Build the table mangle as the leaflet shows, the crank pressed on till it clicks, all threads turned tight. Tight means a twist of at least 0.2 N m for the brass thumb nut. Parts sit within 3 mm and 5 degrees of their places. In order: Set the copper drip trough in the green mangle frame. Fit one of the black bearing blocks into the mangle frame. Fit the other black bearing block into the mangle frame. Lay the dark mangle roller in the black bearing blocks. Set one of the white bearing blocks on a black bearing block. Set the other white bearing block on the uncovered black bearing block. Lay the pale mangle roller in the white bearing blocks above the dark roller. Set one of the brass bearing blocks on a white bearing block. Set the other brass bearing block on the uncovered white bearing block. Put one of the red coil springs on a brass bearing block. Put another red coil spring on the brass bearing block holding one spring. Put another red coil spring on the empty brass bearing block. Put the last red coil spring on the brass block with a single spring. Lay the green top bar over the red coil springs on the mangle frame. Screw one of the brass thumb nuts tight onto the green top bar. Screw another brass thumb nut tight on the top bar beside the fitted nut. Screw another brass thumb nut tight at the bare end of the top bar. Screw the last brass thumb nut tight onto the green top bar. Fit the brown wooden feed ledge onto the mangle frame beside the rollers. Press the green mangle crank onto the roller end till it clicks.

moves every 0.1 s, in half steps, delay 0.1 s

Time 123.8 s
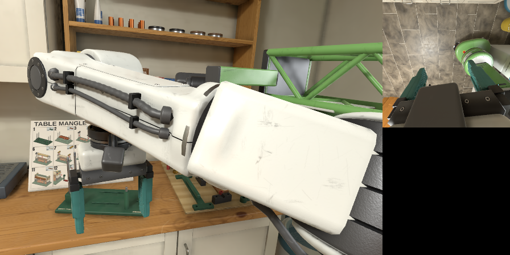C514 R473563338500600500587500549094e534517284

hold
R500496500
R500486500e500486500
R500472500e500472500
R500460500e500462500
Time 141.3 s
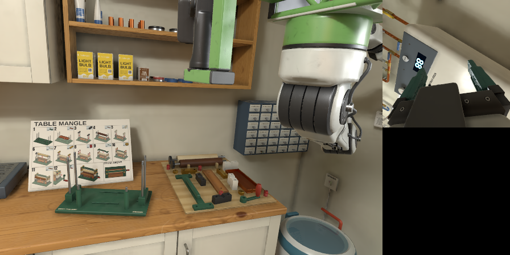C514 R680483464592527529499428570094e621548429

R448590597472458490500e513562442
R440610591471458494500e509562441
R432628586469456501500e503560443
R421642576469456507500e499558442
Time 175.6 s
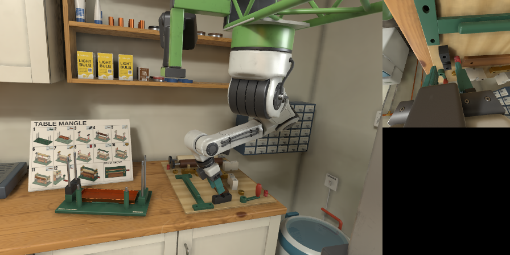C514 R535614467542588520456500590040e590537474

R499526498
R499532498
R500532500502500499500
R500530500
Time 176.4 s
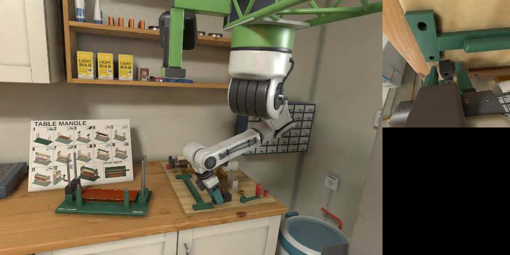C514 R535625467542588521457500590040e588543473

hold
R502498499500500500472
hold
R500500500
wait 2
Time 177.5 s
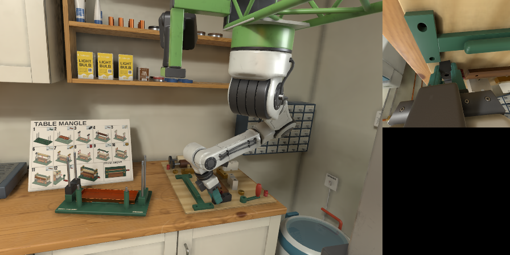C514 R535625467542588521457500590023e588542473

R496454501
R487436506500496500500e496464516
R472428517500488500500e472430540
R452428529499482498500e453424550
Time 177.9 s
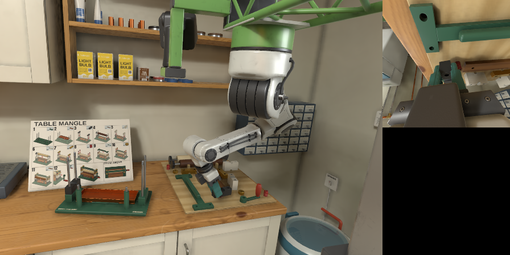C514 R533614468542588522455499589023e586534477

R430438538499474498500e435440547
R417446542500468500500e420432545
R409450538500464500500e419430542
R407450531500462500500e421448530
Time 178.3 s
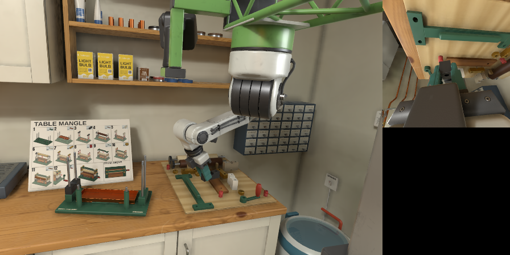C514 R518601476537588530437500578023e570519486

R408452522500462500500e427458522
R408452513500462500500
R409452503500462500500
R410450494500462500500
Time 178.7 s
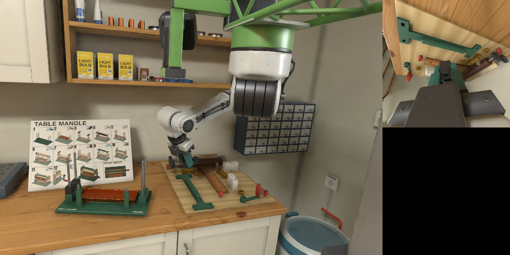C514 R498591480527588538418500557023e555511490

R411450483500462500500
R413452474501462502500
R414460466501462502500
R414466457500462500500e424478498
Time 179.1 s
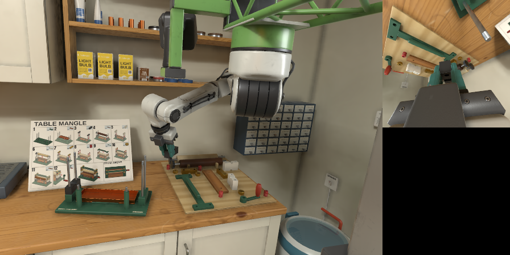C514 R481582477517588544407500536023e544507491

R417476448500462500500e418482492
R422484442500464500500
R437494446498472501500
R454498458498480501500
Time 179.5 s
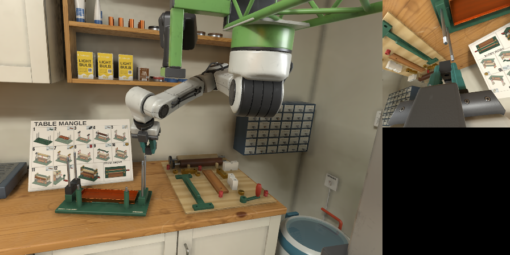C514 R462576465503588547400500506023e524504489

R475500472500488500500
R487500485500494500500
hold
R499500498501498502500
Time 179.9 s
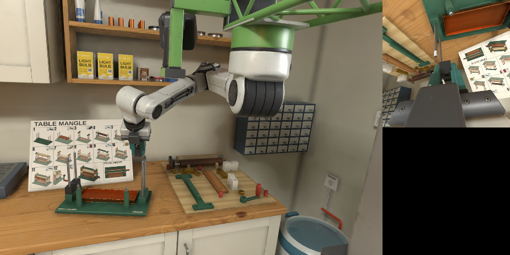C514 R457576460499589547400501498023e519505488

R500498500
R500498500500500500500
hold
hold
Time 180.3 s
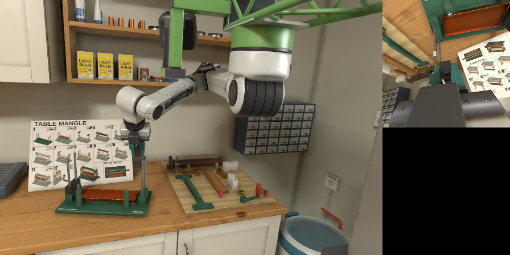C514 R457576460499588547400500497023e519505488

R517504488
R532508480
R528508483502500499500
R516508491
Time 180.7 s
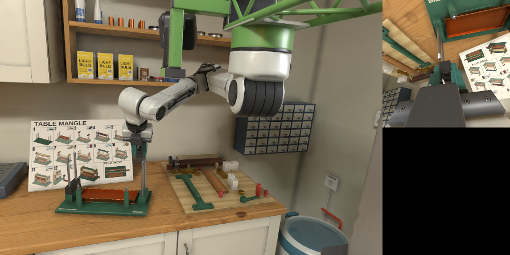C514 R461577457499588547400500497023e520506489

R505516496
R501524498
R500528500
R500526500
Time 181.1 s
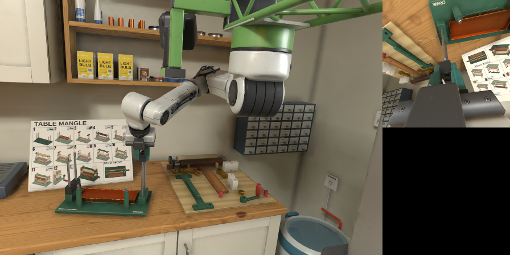C514 R462582456499588547400500498023e520509489

R500516500
R499510498
hold
hold
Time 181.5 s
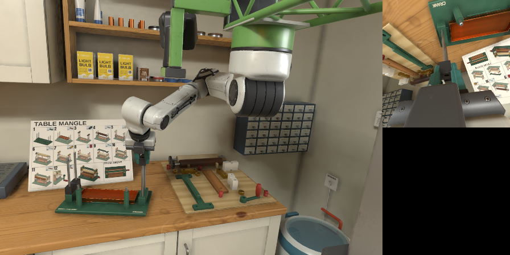C514 R462583456499588548400500498023e519510489

R500500500
R500492500
R500490500
hold
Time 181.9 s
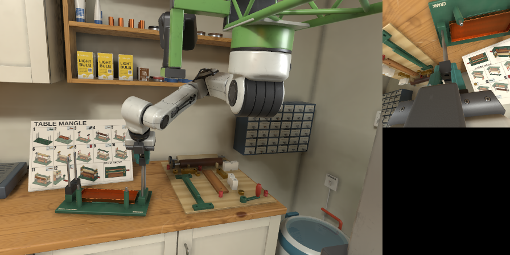C514 R462583456499588547400500497023e520510489

R500506500
R500516500e496504501
hold
hold
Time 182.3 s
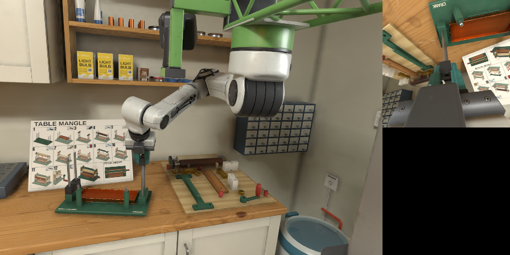C514 R462584456499588547400500497023e519510489

R501500498
hold
hold
R500510500
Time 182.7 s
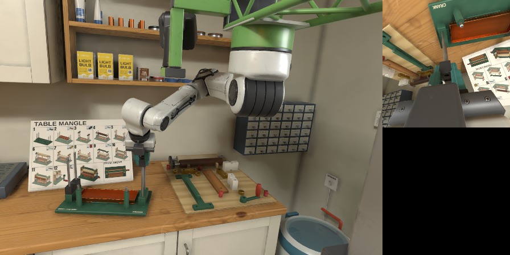C514 R462585456499588547400500498023e519510489

R500524500
R500546500
R500566500
R500580500
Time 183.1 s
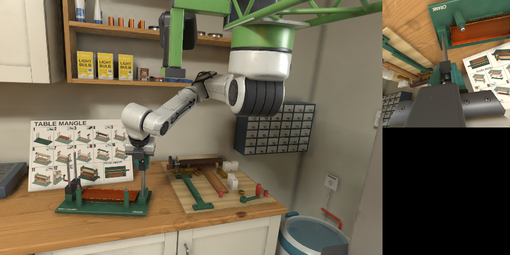C514 R462592456499588547400501498023e518517488

R500582500
R500578500
R499572498e494540494
R502554499e494528494
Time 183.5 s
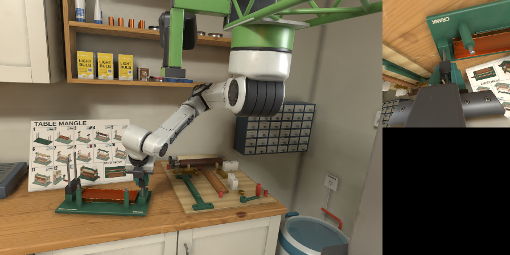C514 R462609456499588547400501498023e517528486

R502532499500500500511
R502514499
R500504500
hold
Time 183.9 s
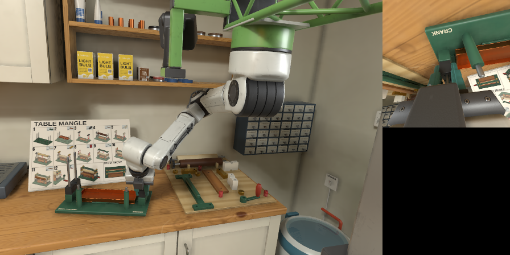C514 R462615456499588547400500497025e516530486

hold
hold
hold
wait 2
R500488500
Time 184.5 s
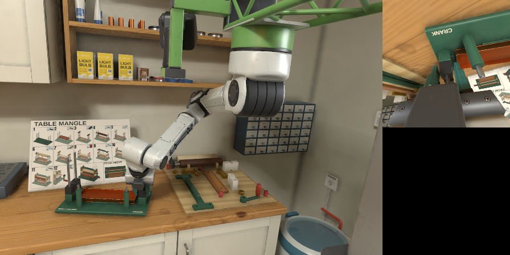C514 R462616456499588547400500498034e516530486

R500472500
R500446500
R502424499
R500404500
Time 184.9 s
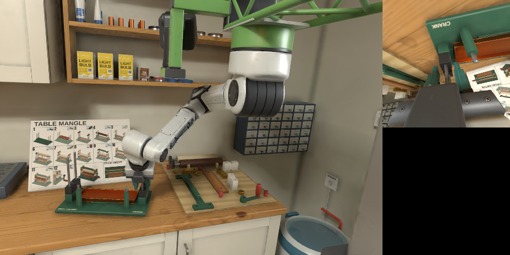C514 R462605456499588547400500497034e517524487

R500392500e507428508
R501388502e511420507
R500394506500502500500
R499418523498508501500
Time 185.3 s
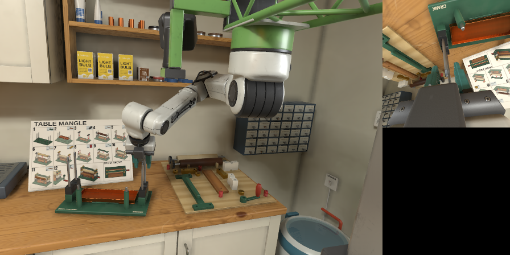C514 R462582457499588547400500498034e520508489

R501446544494514500500
R503480570492522500500
R504508589490530501517
R508526600488534502500
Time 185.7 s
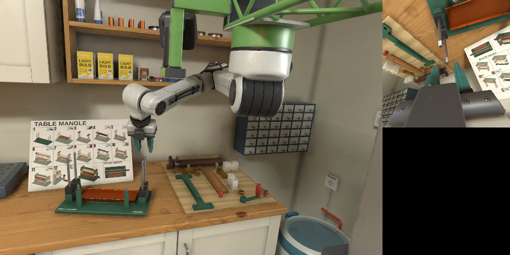C514 R462576470506591542401500513034e530505490

R514532602486534502500e552520505
R521534602487536504500e554520505
R527536601489536505500e549526504
R532538597489536505500e544530501
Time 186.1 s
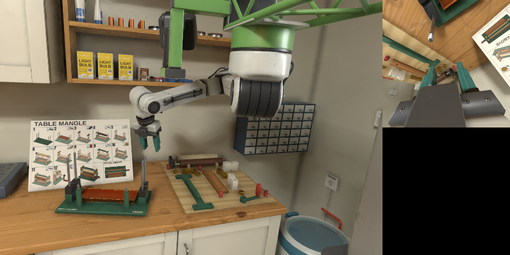C514 R466584492513595530408500539051e541510491

R537542593490536507500e541530498
R541552586490534507500
R543556579490532507500
R545564572492532507500
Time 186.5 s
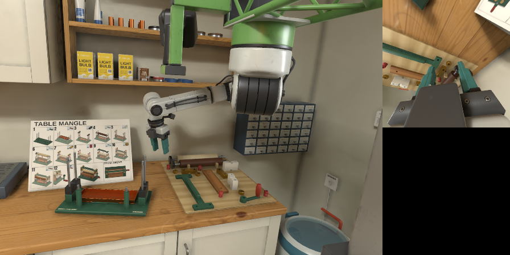C514 R474595511515597518421501561051e549518491

R549560571492530509500
R556548568493532511500
R565532568493534511500e543522491
R572516570493534511500e542508493
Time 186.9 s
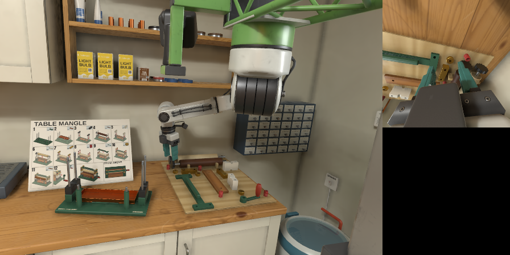C514 R486605526511599508438500578051e557526489

R578504570493536511500
R583500567495536512500
R585504558495534512500
R576506550497528509500
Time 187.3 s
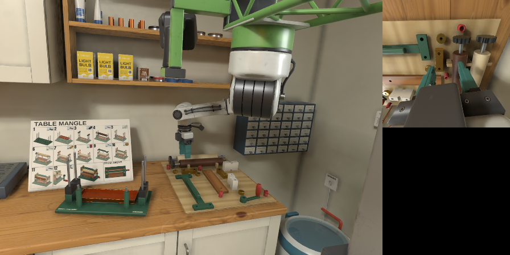C514 R504606540504600502460500592051e567528486

R562508538496522507500e528504489
R534504521499512504500
R512500507
hold
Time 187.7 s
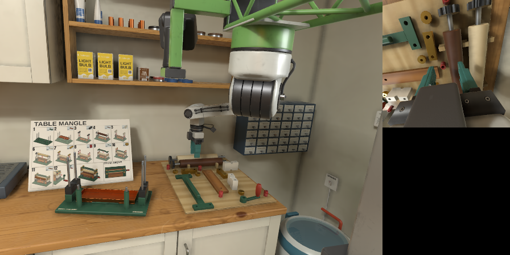C514 R512607545500600500470500595051e570528485

R500500500500500500500
hold
hold
R506500505
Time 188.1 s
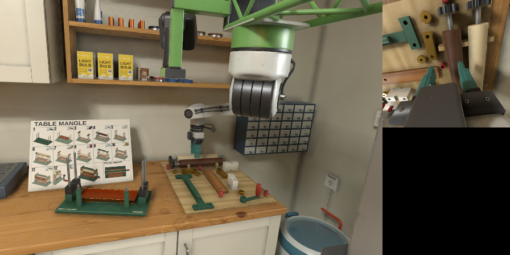C514 R512607546500600500470500595051e570529485

R512502511
R524504524
R535510533
R538518536
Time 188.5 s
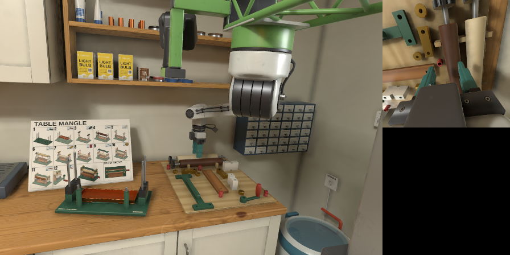C514 R517609550500600500470500595051e570530485

R535528533
R524536524
R514540512
R506540505e484516501
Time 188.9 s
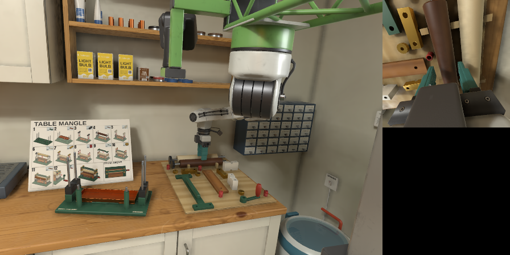C514 R522616555500600500470500595051e566534485

R502538501
R501530502
R500524500
R499512498
